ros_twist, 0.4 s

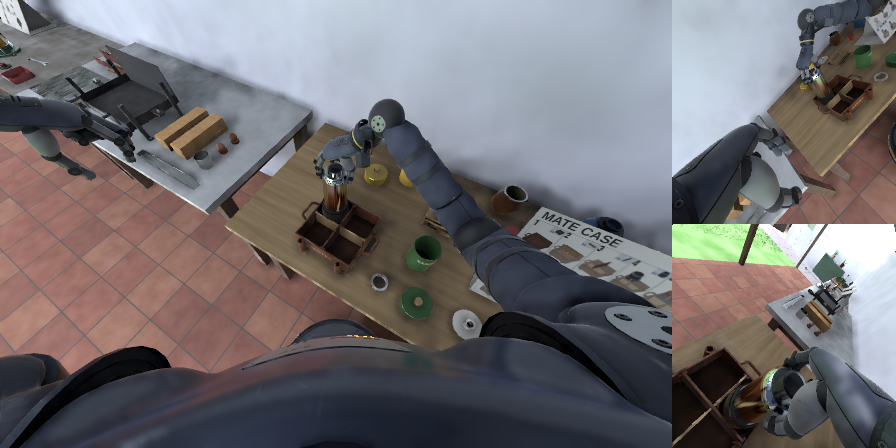R 550 -42 220, 1 0 -100, 40 91 0, 66, tips 16 7 124, 23 89 125, 6 88 125, -10 42 56, -22 42 51. L 456 390 402, 0 0 -100, -64 77 0, 53, tips 15 -13 125, 24 -80 126, 7 -81 126, -10 -40 66, -22 -39 59. Base. Head -5 60. Camera 117 -5 704, 50 -4 -87, -9 -100 0

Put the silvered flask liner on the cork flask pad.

right_twist: {linear: {x: 0.000, y: 0.000, z: -0.055}, angular: {x: 0.00, y: 0.01, z: 0.00}}
right_gripper: {position: 0.051}
right_thumb: {thumb_x: 0.000, thumb_y: 0.000, thumb_z: 0.000}
right_index: {index_x: 0.000, index_y: 0.000, index_z: 0.000}
right_middle: {middle_x: 0.000, middle_y: 0.000, middle_z: 0.000}
right_ring: {ring_x: 0.000, ring_y: 0.000, ring_z: 0.000}
right_little: {little_x: 0.000, little_y: 0.000, little_z: 0.000}
left_twist: {linear: {x: 0.000, y: 0.000, z: 0.000}, angular: {x: 0.00, y: 0.00, z: 0.00}}
left_gripper: {position: 0.053}
left_thumb: {thumb_x: 0.000, thumb_y: 0.000, thumb_z: 0.000}
left_index: {index_x: 0.000, index_y: 0.000, index_z: 0.000}
left_middle: {middle_x: 0.000, middle_y: 0.000, middle_z: 0.000}
left_ring: {ring_x: 0.000, ring_y: 0.000, ring_z: 0.000}
left_little: {little_x: 0.000, little_y: 0.000, little_z: 0.000}
cmd_vel: {linear: {x: 0.000, y: 0.000}, angular: {z: 0.000}}
head: {pan: 0.00, tilt: 0.00}
